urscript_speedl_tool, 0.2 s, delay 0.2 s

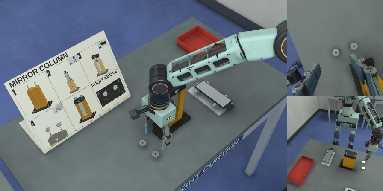R 43 994 685, -1 100 1, -63 -1 77, 71. Base. Camera 1128, 0 75 66, 100 0 0

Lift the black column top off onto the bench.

speedl(in_tool([-0.025, 0.027, -0.206, -0.01, 0.00, 1.30]), a=5)
rq_move(79)
set_base([0.000, 0.000, 0.00])
